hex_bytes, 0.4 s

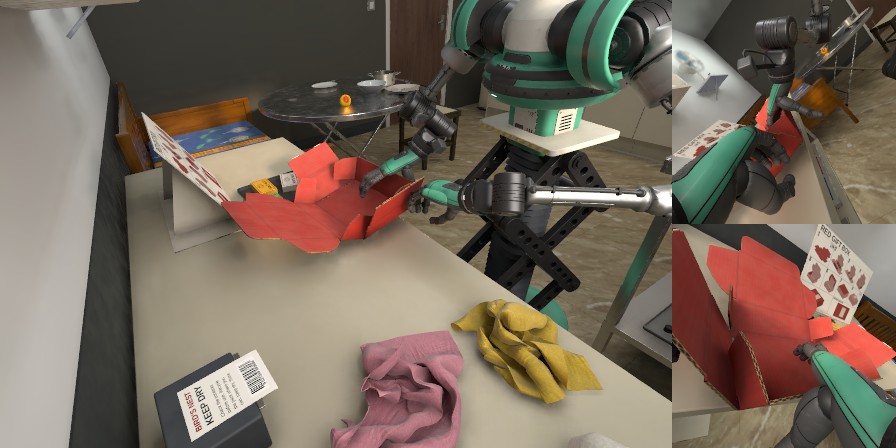R 117 462 828, -7 99 -9, -100 -7 6, 96, tips 16 -36 106, 21 130 107, 4 131 109, -13 131 104, -31 125 83. L 181 433 677, -30 90 32, 42 42 -80, 20, tips 17 -38 120, 21 -69 124, 4 -76 124, -12 -79 122, -27 -80 109. Base. Camera 1298, -4 54 84, 100 8 0

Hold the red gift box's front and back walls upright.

80080080080080080000080080080080080080080080080080080080080080080082083D8666835F9842A107EC9018488007A38198008068148008487F380183F800800800800
